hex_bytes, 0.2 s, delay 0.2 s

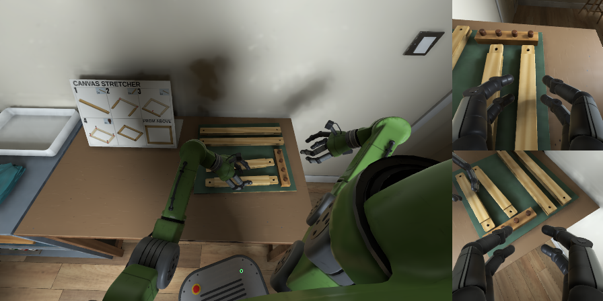R 323 601 437, -53 78 32, 52 0 85, 46, tips 18 -31 147, 18 31 146, -18 31 146, -18 -31 146. L 73 673 356, 71 71 3, 4 0 -100, 45, tips 18 31 146, 18 -31 146, -18 -31 146, -18 31 146. Base. Head -19 54. Camera 732, 0 81 58, 100 0 0

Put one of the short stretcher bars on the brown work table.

800800800800800800A268008008008008008008008008008008008007C580083A800800800A3F800800800800800800800800800800800800800800800800800
